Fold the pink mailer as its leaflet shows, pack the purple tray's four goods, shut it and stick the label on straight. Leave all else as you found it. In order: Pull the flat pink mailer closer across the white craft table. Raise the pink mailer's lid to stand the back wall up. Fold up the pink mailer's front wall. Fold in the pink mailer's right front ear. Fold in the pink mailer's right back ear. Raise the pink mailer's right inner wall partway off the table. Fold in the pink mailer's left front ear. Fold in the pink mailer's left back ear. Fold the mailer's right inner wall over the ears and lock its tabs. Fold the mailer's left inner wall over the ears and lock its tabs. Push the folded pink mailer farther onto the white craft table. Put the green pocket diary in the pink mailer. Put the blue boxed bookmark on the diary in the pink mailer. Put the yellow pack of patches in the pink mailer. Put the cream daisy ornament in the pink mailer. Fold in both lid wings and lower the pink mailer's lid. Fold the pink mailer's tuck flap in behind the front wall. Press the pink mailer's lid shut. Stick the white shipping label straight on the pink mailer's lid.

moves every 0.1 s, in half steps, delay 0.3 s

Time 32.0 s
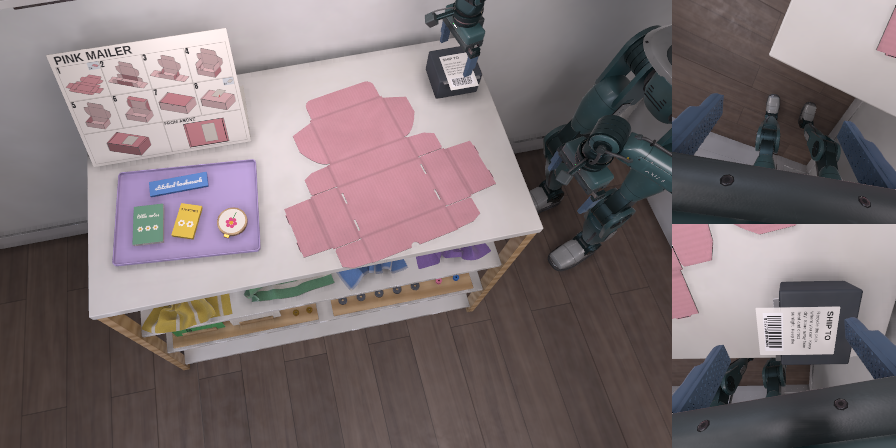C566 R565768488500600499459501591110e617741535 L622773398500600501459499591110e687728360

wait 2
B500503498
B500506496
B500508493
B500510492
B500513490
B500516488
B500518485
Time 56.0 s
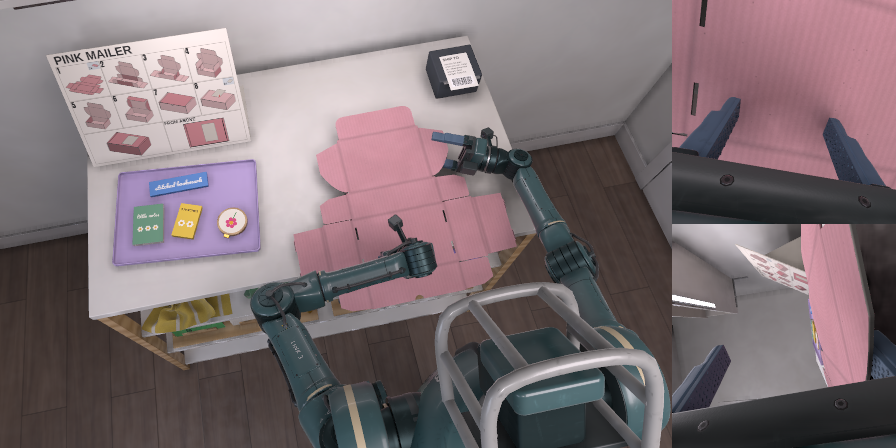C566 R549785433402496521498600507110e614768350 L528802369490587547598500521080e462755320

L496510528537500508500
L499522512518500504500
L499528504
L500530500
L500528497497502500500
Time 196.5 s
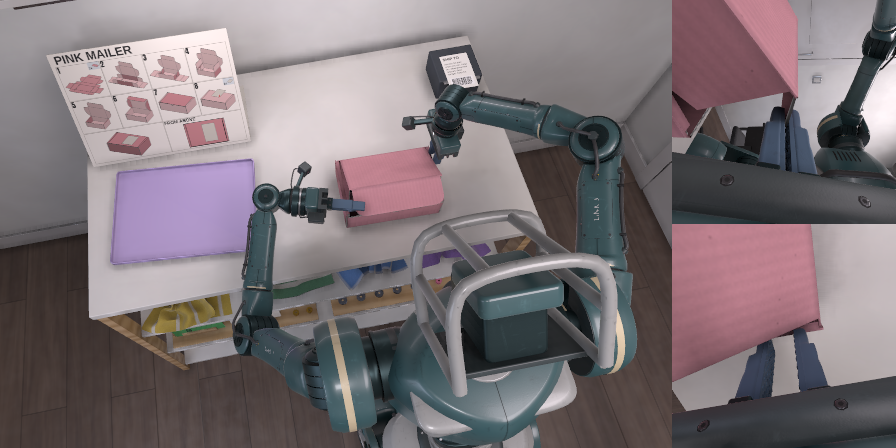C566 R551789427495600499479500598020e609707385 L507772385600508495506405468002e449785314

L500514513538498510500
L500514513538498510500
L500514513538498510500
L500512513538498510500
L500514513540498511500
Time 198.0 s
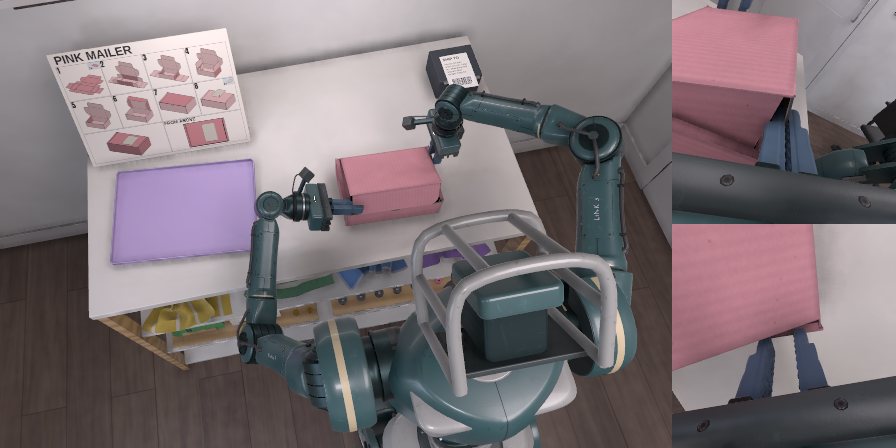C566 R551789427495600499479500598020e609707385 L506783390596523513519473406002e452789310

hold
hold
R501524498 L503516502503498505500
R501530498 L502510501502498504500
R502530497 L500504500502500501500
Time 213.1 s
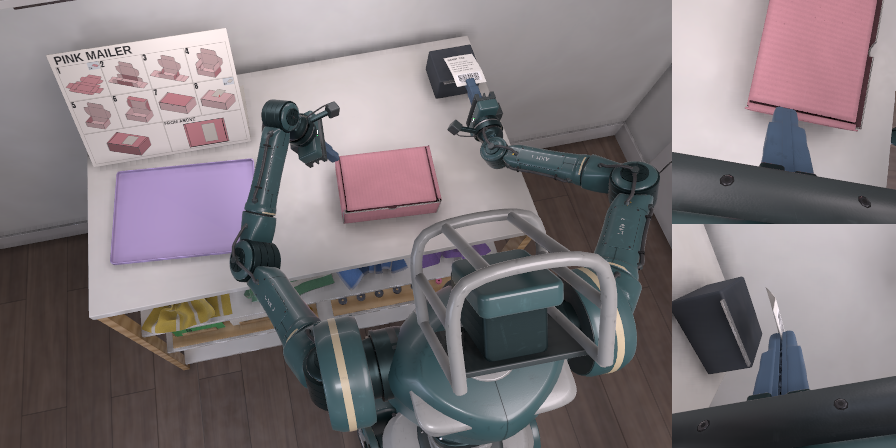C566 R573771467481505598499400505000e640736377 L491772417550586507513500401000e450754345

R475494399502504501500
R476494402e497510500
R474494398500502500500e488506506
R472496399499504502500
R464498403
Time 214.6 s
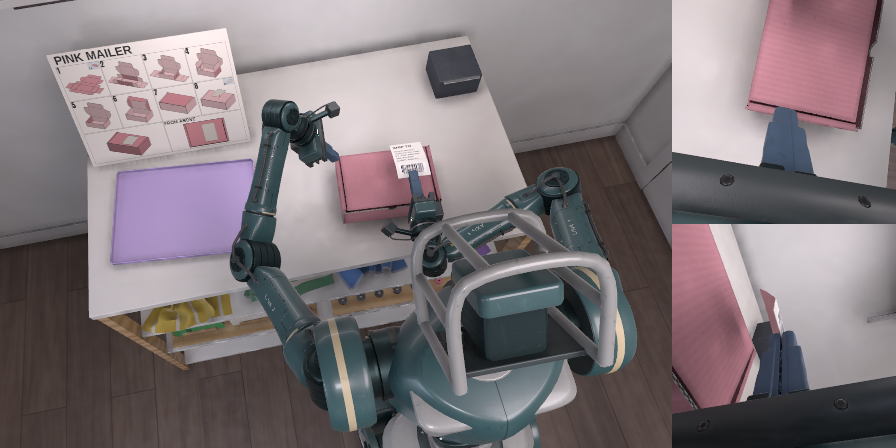C566 R530773404486505599499400505000e603753383 L491772417550587507513500401000e450754345

hold
hold
hold
R500514497497502500500
R498530496494502501500 L507502501499500502500
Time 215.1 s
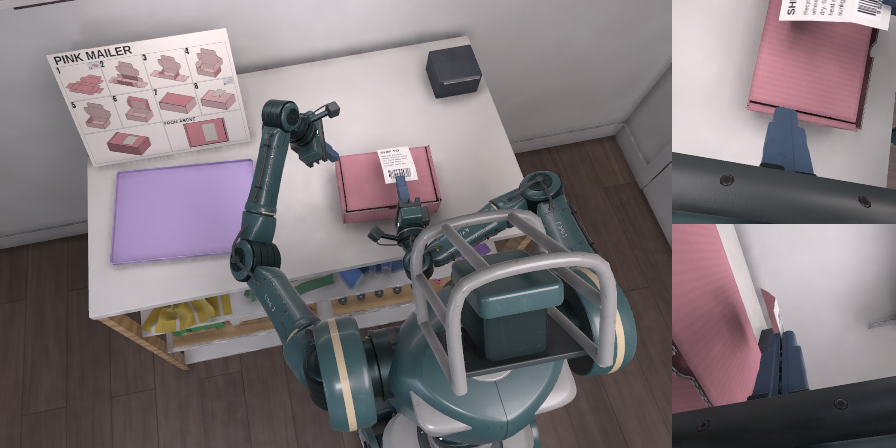C566 R528773404486505599499400505000e600754383 L491772417550586507513500401000e450754345

R497536495493502499500 L539508505499500504500
R499536494491502498500 L577516509501500506500
R501530496488502499500 L594520510501500506500
R500524500487502497500 L594520510498500506500
R499524502484500498500 L595518511498500506500
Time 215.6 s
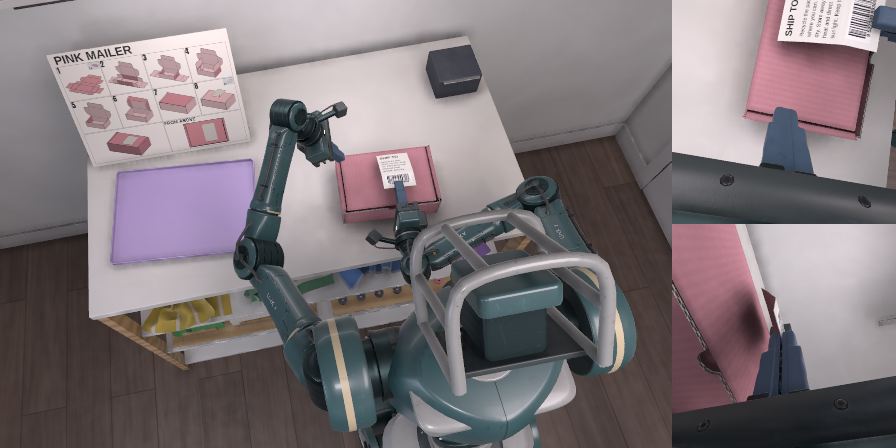C566 R527780402487511599498401511000e599758381 L499774418548588507513500401000e454755347

R502520501481500498500e506500499 L591520513499500507500
R500512500 L577526509
R500504500496500499500 L553530506500500503500
L528534504
L512530501
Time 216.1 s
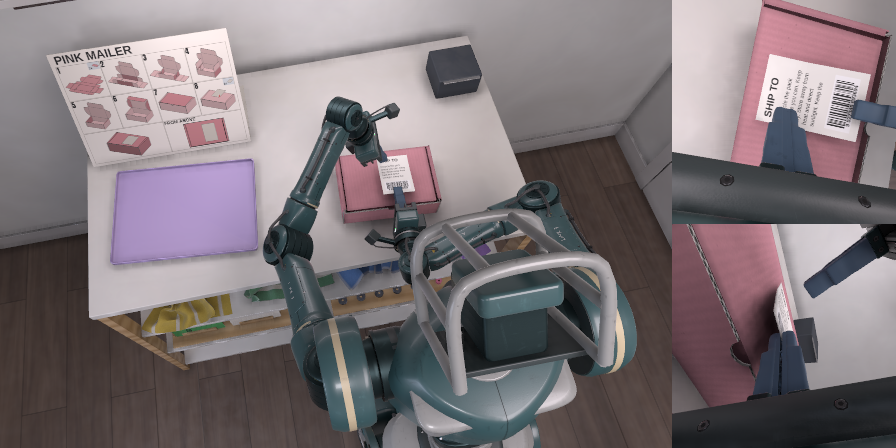C566 R527786402488524597497403523000e600760380 L523780420543590505513500401000e469756353

L500528500
L498526499
L498518499
hold
hold
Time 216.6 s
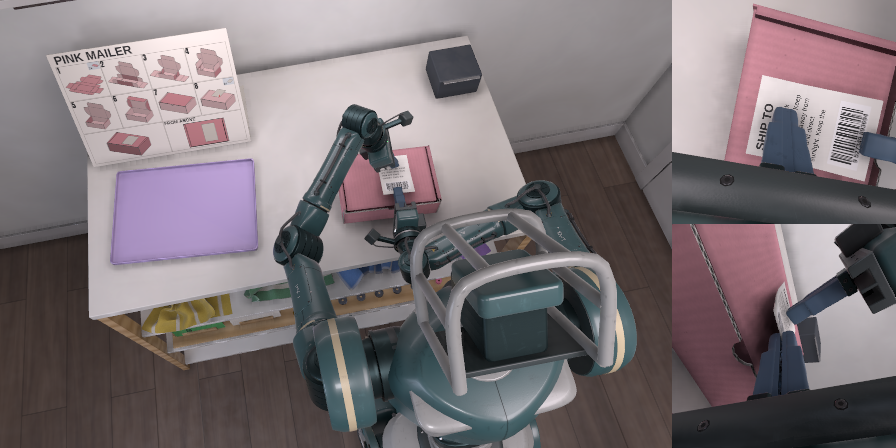C566 R527786402488524596497403524000e600760380 L527787421542590506513500401000e471759353

R498498499500500500514
R500496500500500500510
hold
R499498494
R503498474
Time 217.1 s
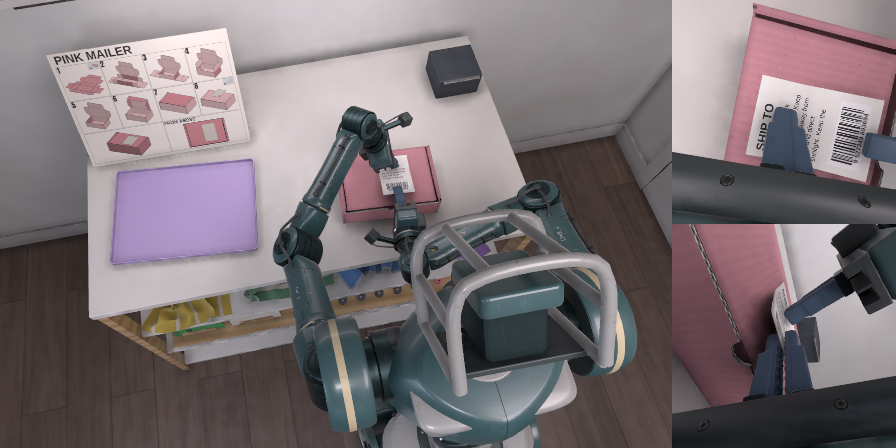C566 R527785402488524596497403524014e600759380 L527787421542590506513501401000e471759353

R507496455
R508500445497500500506
R508506451490500500500e508564463 L500512500
R508518468480500497500e521572458 L499498502
R508530486471500495500 L498486506
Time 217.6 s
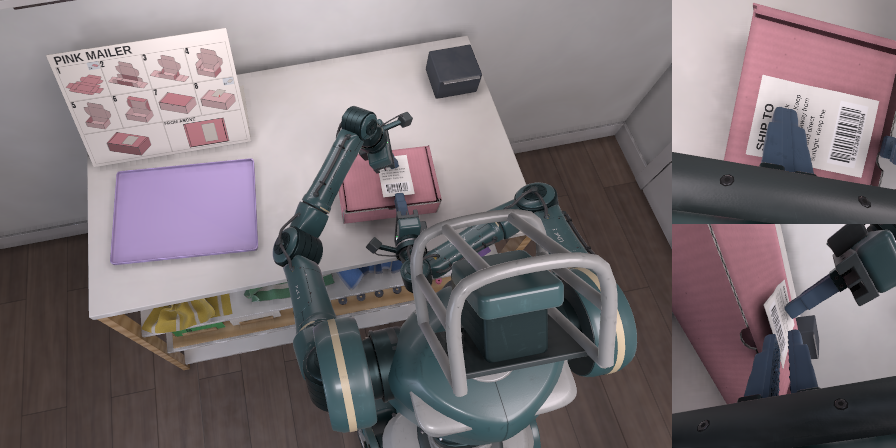C566 R528785394488525596497403525010e598762379 L527787421542590506513501401000e471759353

R504534495465500496500 L498484519
R504534495465500496500 L496492528
R503530500472500496500 L497512523
R501520506480500497500 L497526513
R499510507 L499520504
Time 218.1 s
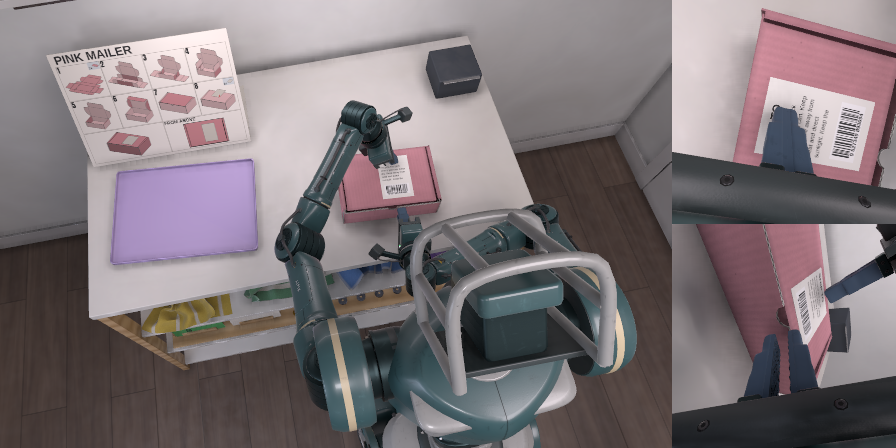C566 R530792389489549586494413549010e603773372 L527785424542591505513500401000e474755355

R500504503497500500500 L499514502
L499514502499500502500
hold
hold
hold
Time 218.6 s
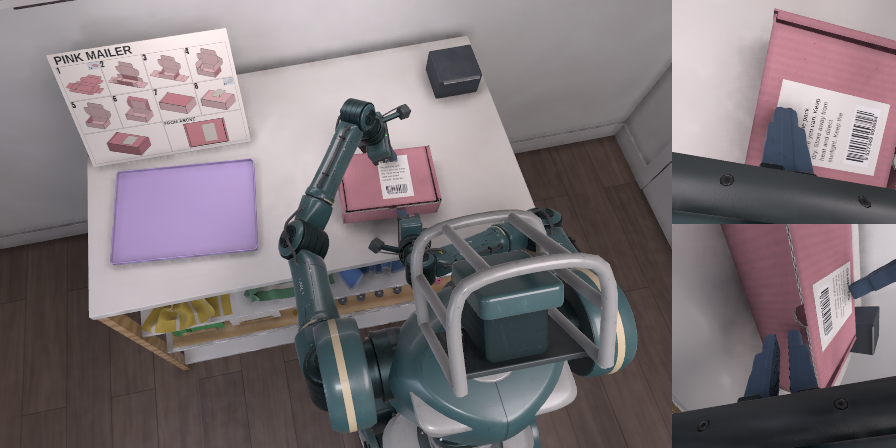C566 R530794389490557582493418557010e604774372 L526787426542590506513500401000e475755355

hold
R499502504
R499502507
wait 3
L501516486
L504516470
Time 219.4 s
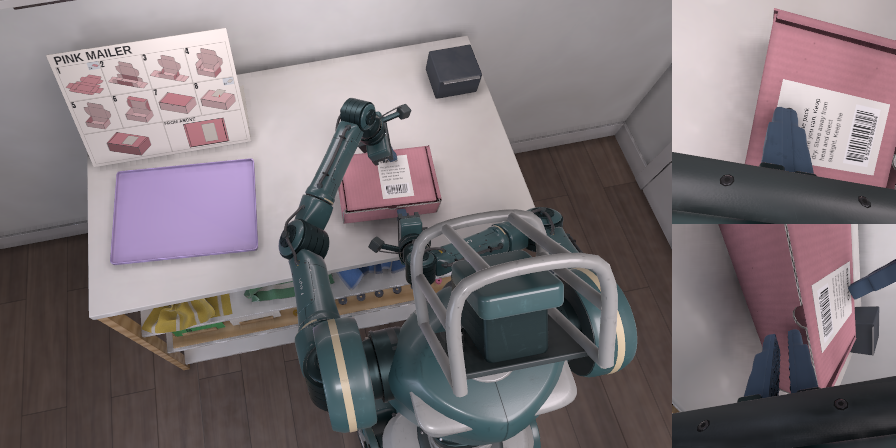C566 R530794390490557582493418556010e604773372 L526787426542590505513500401000e475755355

L505516458
L505516455
L506516457
L507516455e476524479
L507518452
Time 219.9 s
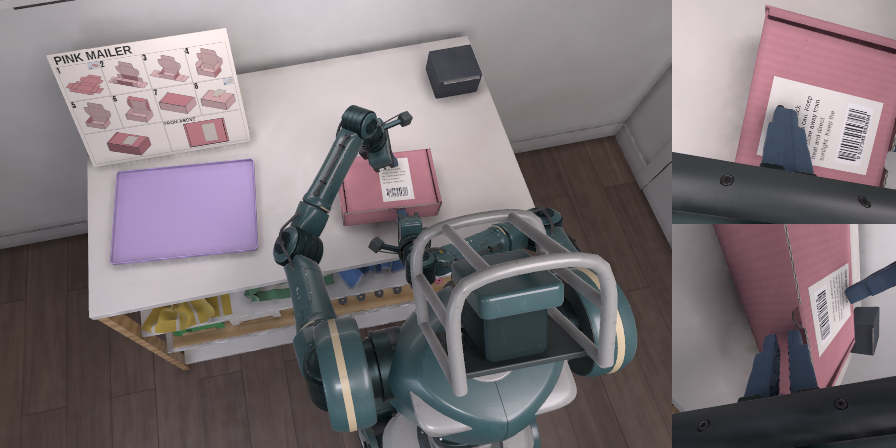C566 R530794390489557582493418557010e604774372 L527787419542591507513501401000e470760352

L507518452
L507518452
L509518453
L507518452
L506514457
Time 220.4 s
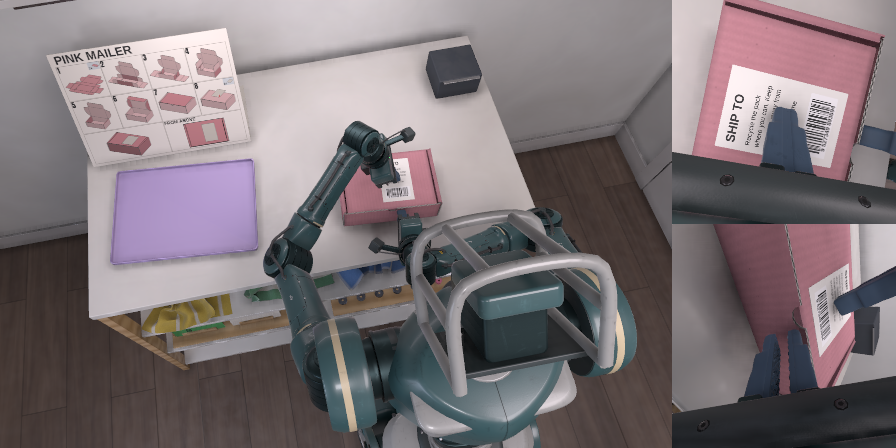C566 R530795389489557582493418557010e604774372 L528787409542590507514502401000e465765347

L505496468
R500500500 L504470482
R503486480 L502434494
R506472457e487530474 L502418494e497456523
R504478465e490538467 L501444496e494464518
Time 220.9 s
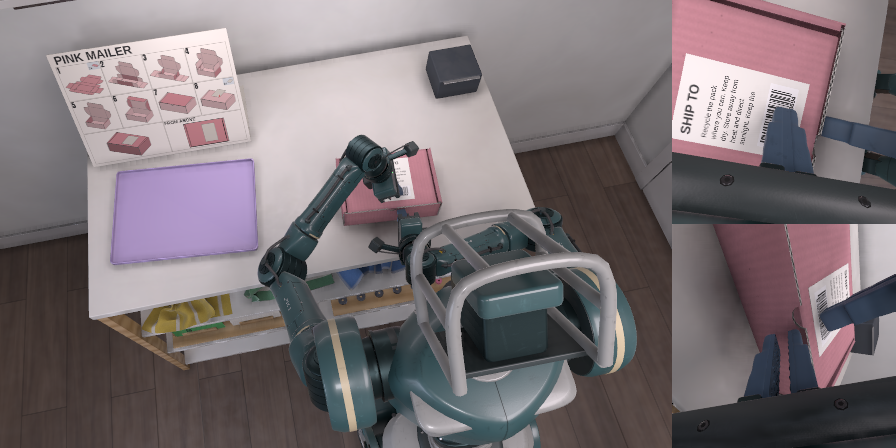C566 R530794390490557582493418556010e604774372 L529785401542591506513500401000e463767345

Re496520482 L500480497
R500498500
R500500500
hold
hold
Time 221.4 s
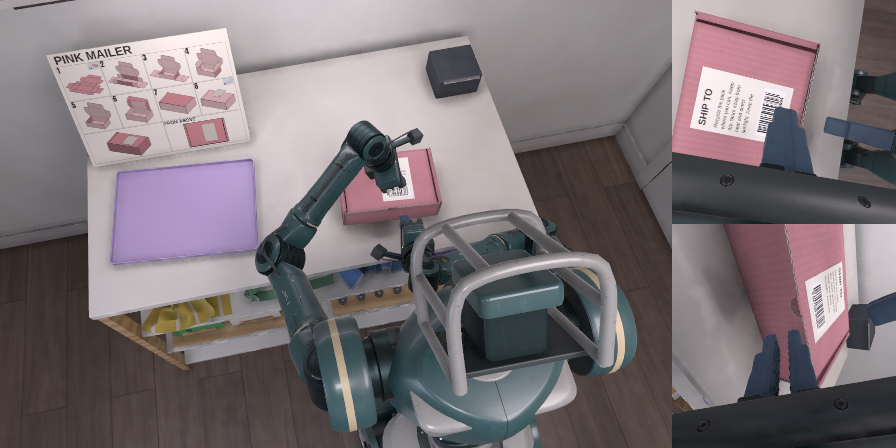C566 R531790384490557582493418556010e602779368 L529773400542591505513500401000e462760349

hold
R500502497e499510492
hold
R501500498
hold
hold
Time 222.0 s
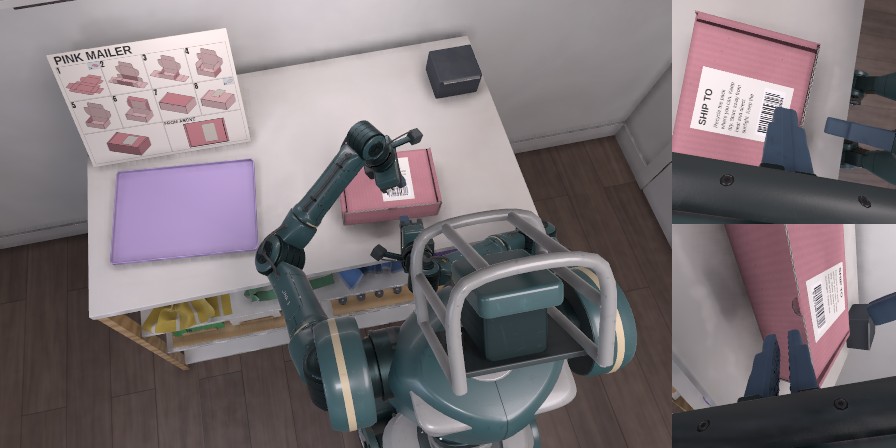C566 R530791383489557582493418556010e602780366 L529773400542591505513500401000e462760349

R531496509513500503530 L468490492500500500540e465484490
R562492518528500504500 L436482485500500500540e439478477
R574490520535500504500e590498489 L422476479500500500540e432478470
R574488520535500504500e596512469 L425476479500500500540e434472468
R581486526532500505500e608512453 L425476479500500500540e438474466
R586482537530502504500e614492455 L423478478e446480465
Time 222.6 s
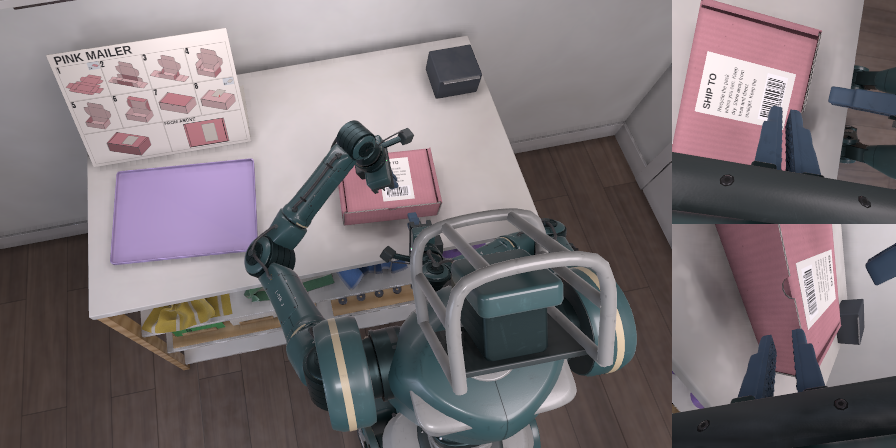C566 R539789386488545588494411545027e615779366 L520771398542591506513500401015e452757345

R583480547523502503500e607464474 L425478479e446472462
R578478556516500502500e598442488 L424478481e447468461
R577476561512500501500e594434487 L424478481
R572478557510500500500e579434483 L429478480
R547486534 L456486488
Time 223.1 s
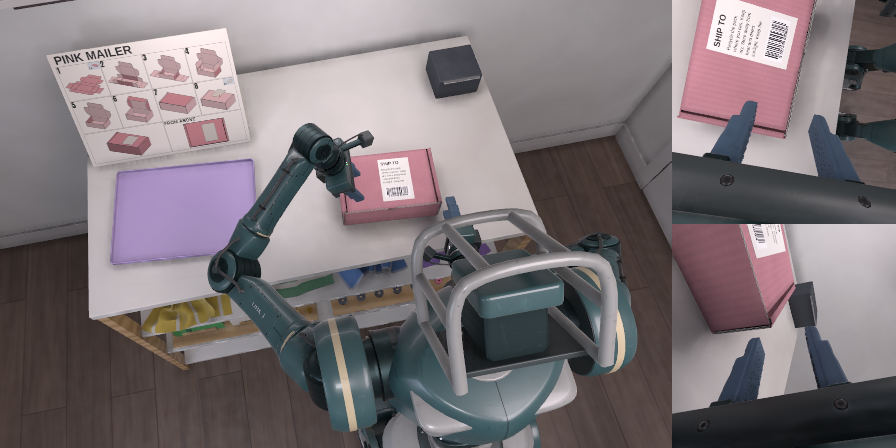C566 R561785395488521597497402521040e643773357 L500764393542591506513500401059e436749335

hold
R502500501
hold
hold
hold
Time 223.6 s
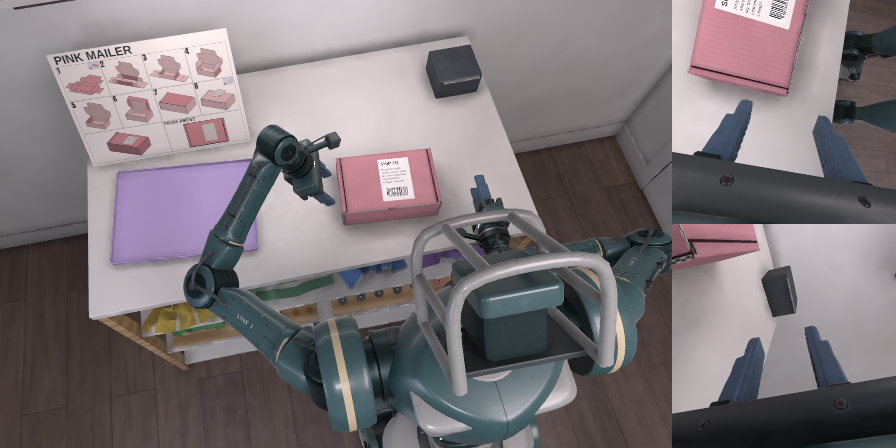C566 R574781404487515598498401515040e654764355 L488761390542591506513500401059e431747330

hold
hold
hold
hold
hold
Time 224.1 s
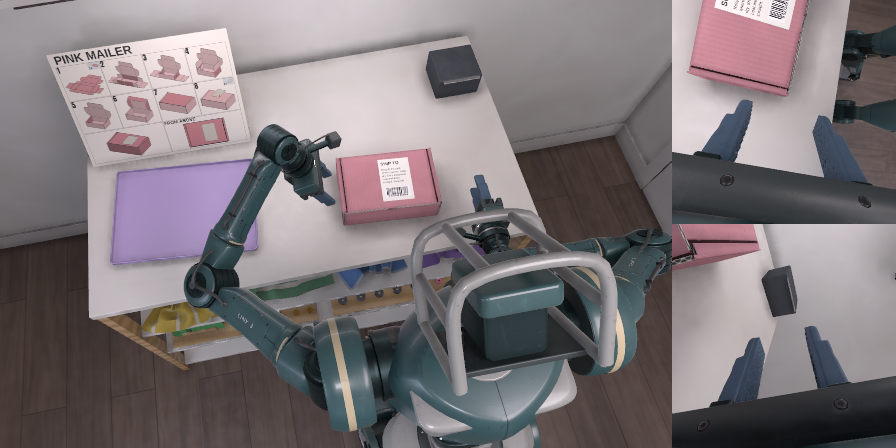C566 R573781404487516598498401515040e654764355 L488761390542591506513500401059e431747330

hold
hold
hold
hold
hold
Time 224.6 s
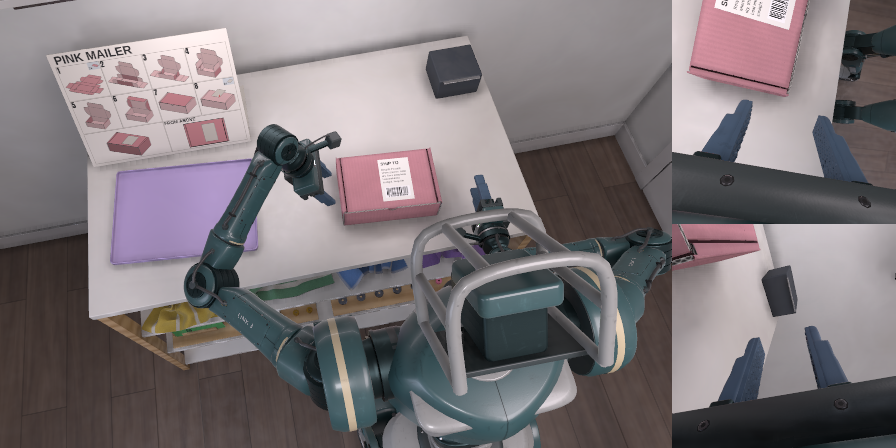C566 R573781404487516598498401515040e654764355 L488761390542591506513500401059e431747330

done
